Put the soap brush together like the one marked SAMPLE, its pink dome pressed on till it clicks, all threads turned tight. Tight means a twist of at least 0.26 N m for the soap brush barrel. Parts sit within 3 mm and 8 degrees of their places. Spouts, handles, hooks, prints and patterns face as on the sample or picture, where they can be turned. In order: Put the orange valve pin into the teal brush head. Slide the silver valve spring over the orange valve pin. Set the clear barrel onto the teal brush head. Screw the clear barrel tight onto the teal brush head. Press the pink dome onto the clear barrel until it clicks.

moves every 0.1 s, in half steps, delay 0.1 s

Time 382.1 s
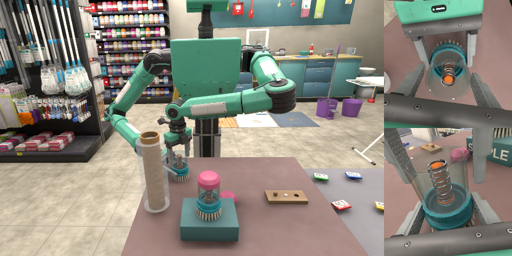C522 R486636458582529450448500415075e388605560 L485624460500600500568500573077e573552439

L502498502500392500500
L502500502500392500500
L502500502500390500500
L502498504500392500500
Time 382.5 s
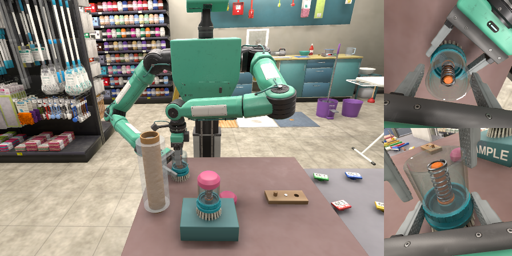C522 R486636458581529450448500415075e388605560 L485624460500600500495500600077e575557440

L502498502500392500500
L504498502500390500500
L504498502500390500500
L502498504500392500500
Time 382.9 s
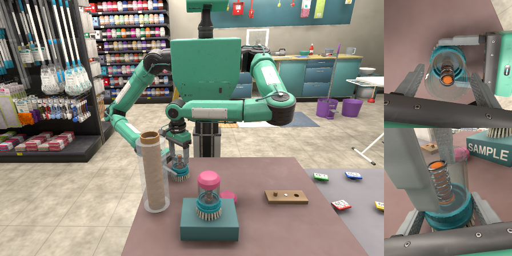C522 R486636458581529450448500415075e388605560 L485624460500600500425500566077e576564442

L502500502500392500500
L502498502500392500500
L502498502500392500500
L502500502500392500500
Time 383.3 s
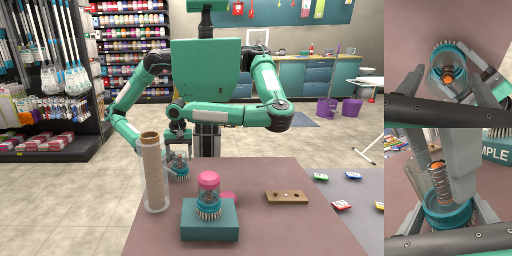C522 R486636458582529450448500415075e388605560 L485624460500600501400500492077e576571445

L502500502500394500500e499530514
L502498504500408500500
L502498502498428500500
L502498502498460500500
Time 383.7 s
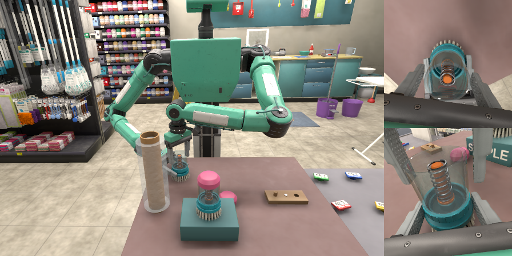C522 R486636458582529450448500415075e388605560 L485624460500600501432501426077e576578448

L502498502500486500500
L502498502
L502500502500500500483
hold
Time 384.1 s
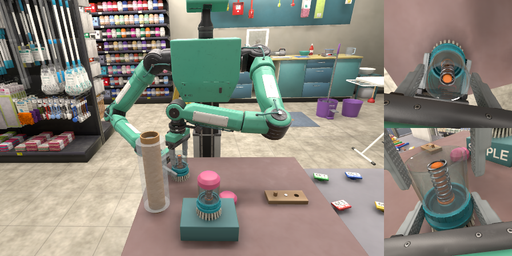C522 R486636458581529450448500415075e388605560 L485624460500600500447500415077e576580449

hold
hold
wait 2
L502498502500528500500
L502498502500556500500
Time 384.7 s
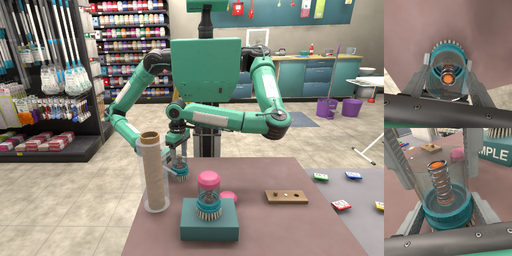C522 R486636458581529450448500415075e388605560 L485624460500600500447500415065e576580449

L502498502500582500500
L502498502498598500500
L502498502498606500500
L502498502500608500500
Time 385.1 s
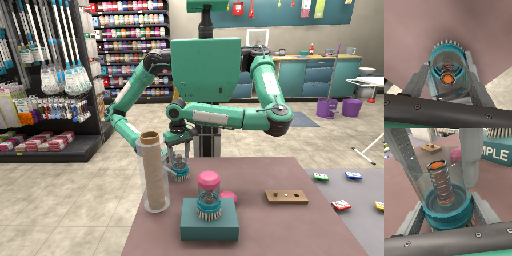C522 R486636458581529450447500415075e388605560 L485624460500600500411500455065e576574446

L502498502500608500500
L502498502498608500500
L502498502498608500500
L502498502500608500500
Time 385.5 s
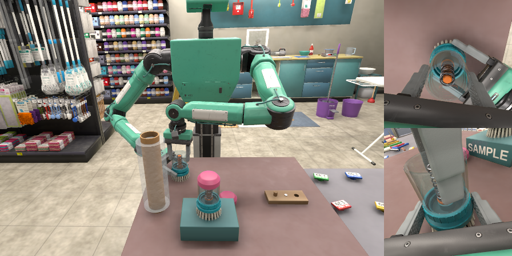C522 R486636458581529450448500415075e388605560 L485624460500600500405500532065e576566443

L502498502500608500500
L502498502498608502500
L502498502498608502500
L502498502500608500500
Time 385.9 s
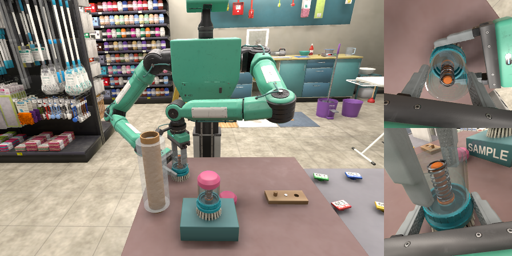C522 R486636458581529450448500415075e388605560 L485624460500600500456500590065e575560441

L500498502500608500500
L502498502500608500500
L502498502498608502500
L502498502498606502500
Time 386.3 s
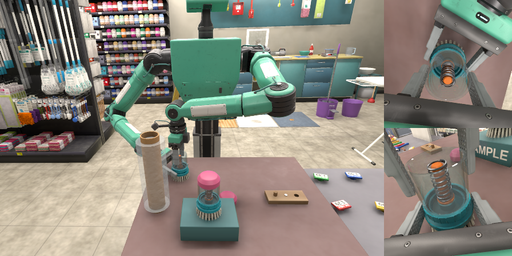C522 R486636458581529450448500415075e388605560 L485624460501600501534499594065e574554439

L502498502500608500500
L500498502500608500500
L502498502500608500500
L502498502500608502500
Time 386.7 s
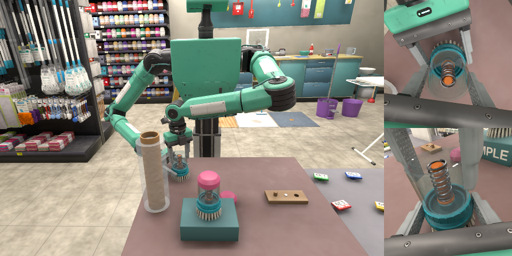C522 R486636458581529450448500415075e388605560 L485624460501600500591499542065e573549438

L502498502500608502500
L502498502500608500500
L502498502500608500500
L502498502500608500500
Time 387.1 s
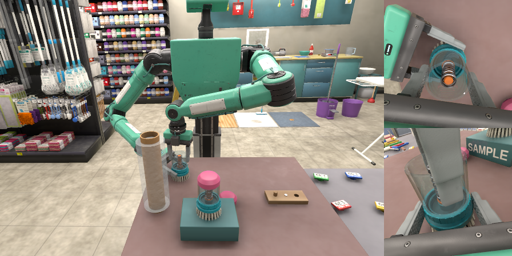C522 R486636458581530450448500415075e388605560 L485624460500600500594500465065e571544438

L502498502500608502500
L502498502500604500500
L502498502498590500500
L502498502500570500512
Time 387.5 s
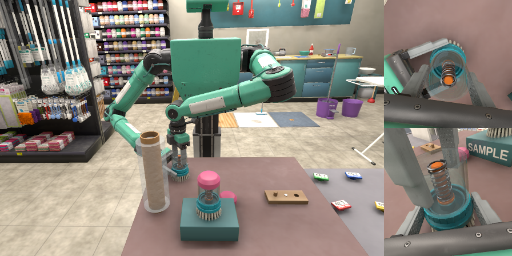C522 R486636458581530450448500415075e388605560 L485625460500600500542500409065e570541437

L502498502500540500500
hold
hold
L502498504500496502500
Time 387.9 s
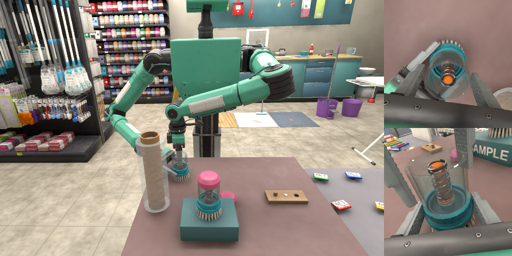C522 R486636458582529450448500415075e388605560 L485625460500600500510500401077e570539437

L502498502500474502500
L502498502500446500500
L502498502500420500500
L502498502500402500500
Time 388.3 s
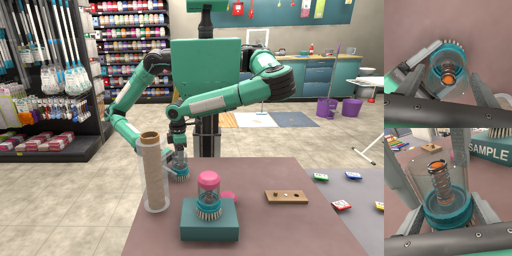C522 R486636458582529450448500415075e388605560 L485625460500600500529500404077e570540437

L502500502500394500500
L502500502500392500500
L502498502500392500500
L504498502500392502500
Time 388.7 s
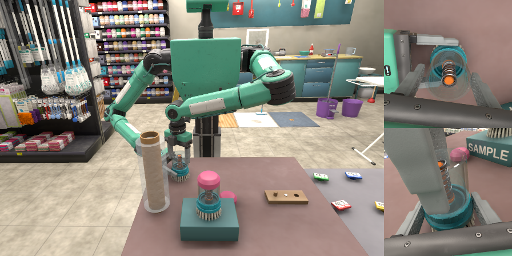C522 R486636458582529450448500415075e388605560 L485625460500600500587500450077e571544438

L504498502500392502500e506514502
L502498502500392500500
L502498502500390500500
L502500504500390500500
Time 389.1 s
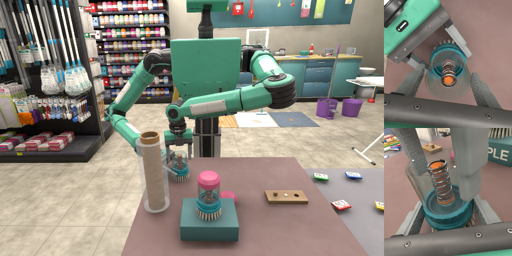C522 R486636458581529450448500415075e388605560 L485624460500600500596500527077e572547438

L502498504500392502500
L502498502500394502500
L502500502500392500500
L502498502500392500500
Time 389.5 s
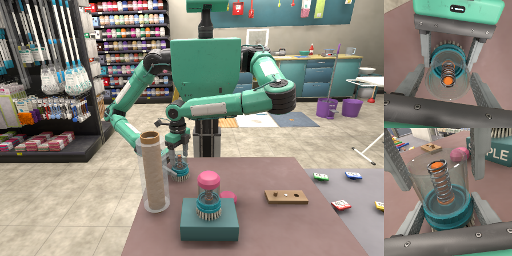C522 R486636458581529450448500415075e388605560 L485625460500600500548500587077e574553439

L502498502500392500500
L502498502500392502500
L502500502500390502500
L504498502500392500500
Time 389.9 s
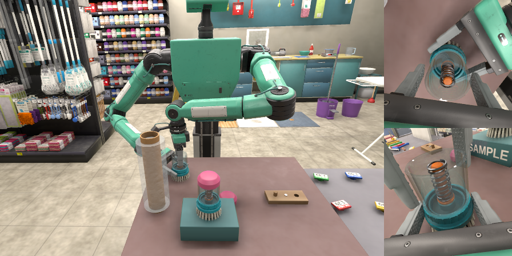C522 R486636458582529450448500415075e388605560 L485625460500600500472500596077e575559440

L504498502500392500500
L502498502500392500500
L502500504500392500500
L502498502500392500500
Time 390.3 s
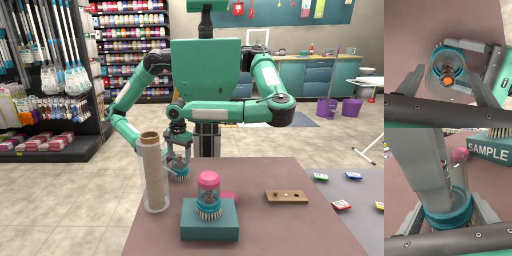C522 R486636458582529450448500415075e388605560 L485625460500600500412500547077e576565442

L502498502500392500500
L502500502500394500500
L502498502500410500500
L502498502500430500500
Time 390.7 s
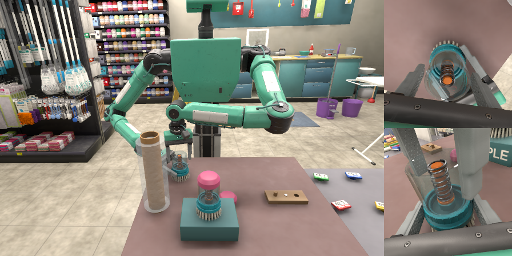C522 R486636458582529450448500415075e388605560 L485625460500600500405500470077e576573445

L502498504500460500500
L502498502
hold
L502500502500500500483
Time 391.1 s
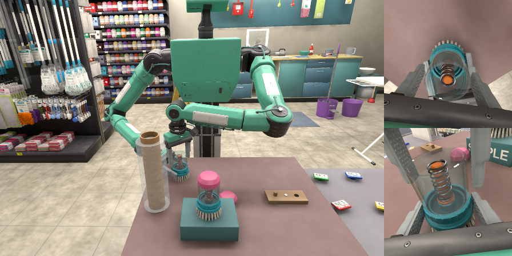C522 R486636458581529450448500415075e388605560 L485624460500600500420500440077e576577447

hold
hold
hold
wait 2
L502498502500526502500
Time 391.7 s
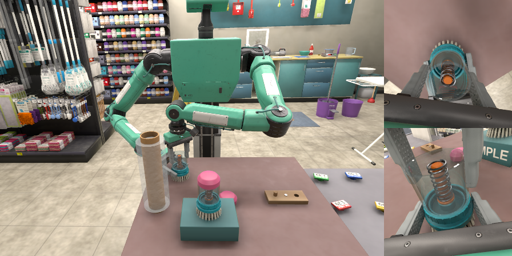C522 R486636458581529450448500415075e388605560 L485625460500600500420501440065e576577447

L502498502500552502500
L502500502500576500500
L502500502500592500500
L502500502498600500500
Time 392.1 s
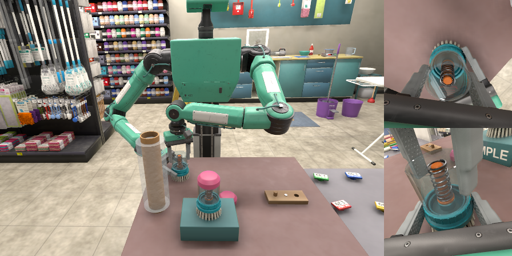C522 R486636458581529450448500415075e388605560 L485625460500600500402501478065e576573445

L502500502500600502500
L502500502500600500500
L502500502498602500500
L502500502500602500500
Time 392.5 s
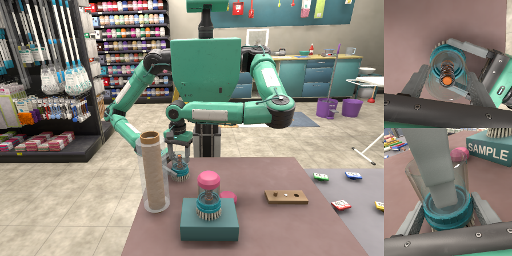C522 R486636458581529450448500415075e388605560 L485625460500600500413500550065e576566443

L502500502500600500500
L502500502498600502500
L502500502500600500500
L502500502500600500500
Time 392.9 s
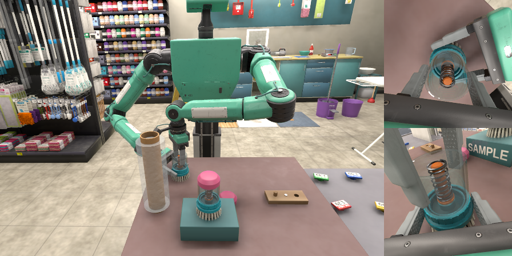C522 R486636458581530450448500415075e388605560 L485625460500600500469500595065e575560441

L502500502500602500500
L502500502498602502500
L502500502500598500500
L502500502500584500500
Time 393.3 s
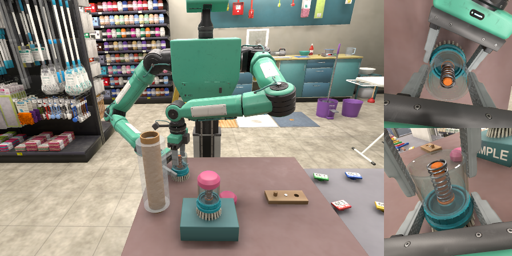C522 R486636458581530450448500415075e388605560 L485625460500600500542500591065e574554439

L502500502500568500500
L502500502500554502500
L502498502500544502500
L502500502500532500500
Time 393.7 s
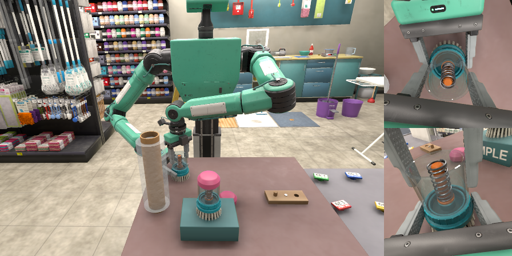C522 R486636458581530449447500415075e388605560 L485625460500600501578499563065e573551439

L502500502500522500500
R502498502500500500500 L502498502500498500500
hold
hold
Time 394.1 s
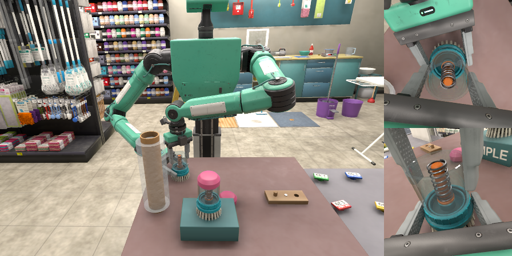C522 R486636458581529450447501415075e388605560 L485625460501600501583499556065e573550438

hold
hold
L502498502500498500523
hold
hold
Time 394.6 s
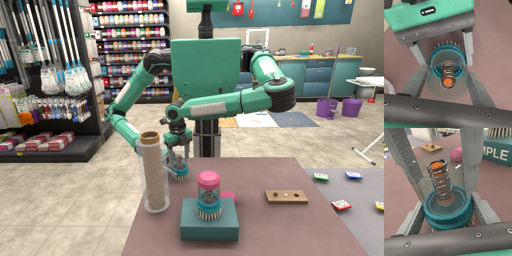C522 R486636458581529450447501415075e388605560 L485625460501600501583499556076e573550438

hold
hold
hold
L502482502
L504464502498498502505
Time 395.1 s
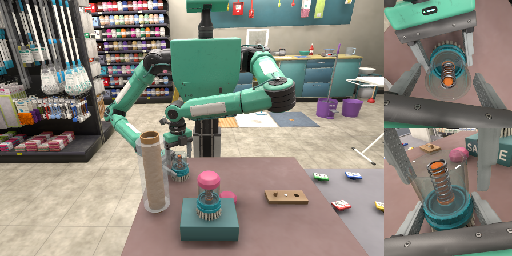C522 R486636458581529449447500415075e388605560 L485625460501600501582499557088e573550438

L516450495496490502500
L529446484494478504500
L548456467489456511500
L565472451483434517500
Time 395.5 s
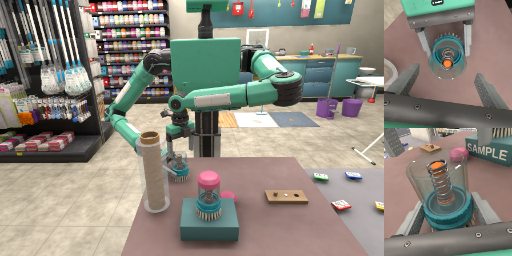C522 R486636458581529449447500415075e388605560 L488614457498600497575504566093e577545437

L576486443482422523500
L578490440484418529500
L578494442486418533500
L578498442488418535500
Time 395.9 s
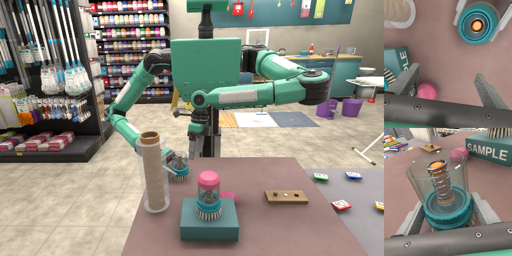C522 R486636457581529449447500415075e388605560 L504612445486597480525523594093e599545439

L578506440491420539500
L576518443491422543500
L570532447493424547500
L565544449497428550500e589566572
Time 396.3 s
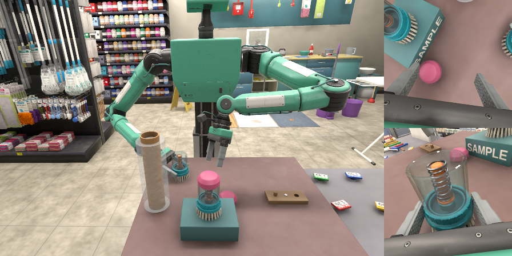C522 R486636458581529449447500415075e388605560 L520614433476589462462527589093e623554449

L557552456499434550500e575564573
L548552465499442546500
L532542476500458536500
L517526487500474524500
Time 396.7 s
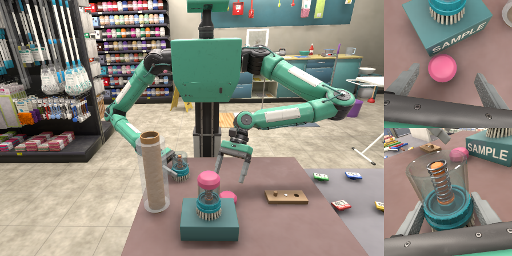C522 R487636458581530449447500415075e388605560 L531625424467579449421506561093e639568464

L508512495499488512500
hold
hold
hold
hold
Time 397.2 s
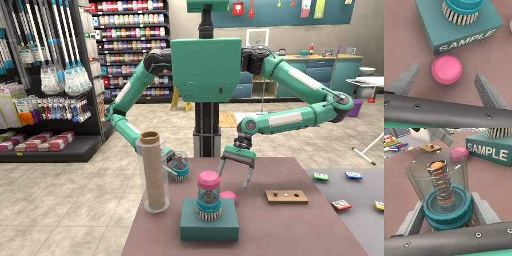C522 R486636457581529449447500415075e388605560 L533628422465576446416500554093e642573469

hold
L498498502
L496498502
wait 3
L498508498
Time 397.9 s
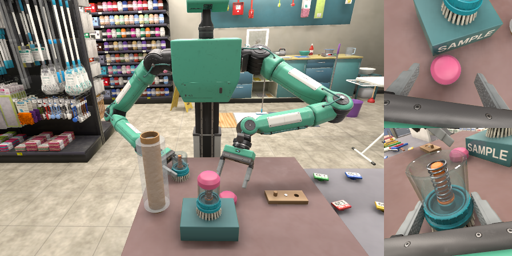C522 R486636457581529449447500415075e388605560 L532628422465576446416500554093e642573469

L496520494
L493530490
L493536486
L493538486502500500500e483510493
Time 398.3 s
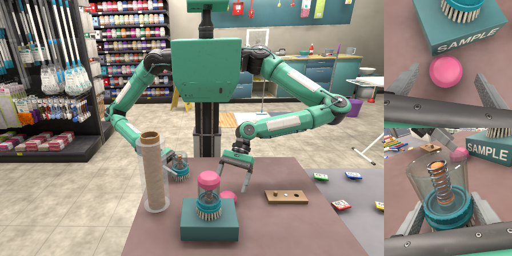C522 R486636458581529449447500415075e388605560 L531633420465576446416500554093e640575469

L493536486
L493530488
L495524492
L498512498
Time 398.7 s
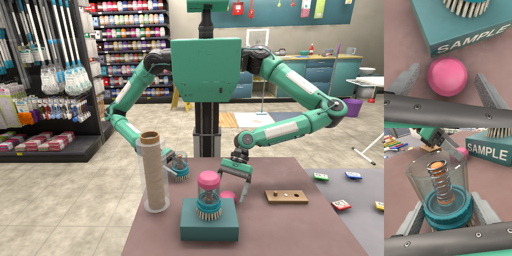C522 R486636457581529449447500415075e388605560 L529640417465577447416499554093e637578468

hold
L500498502
L500498502500500500463
hold
hold
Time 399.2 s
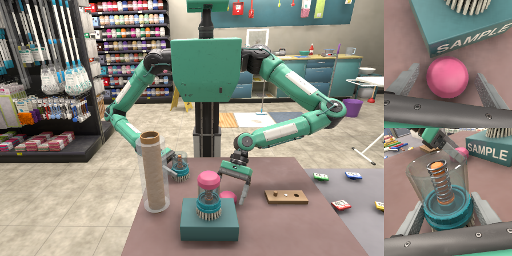C522 R486636458581529449447500415075e388605560 L529641417465577447416499554089e636579468

hold
hold
hold
L496482504500502500500
L491462511500506500500
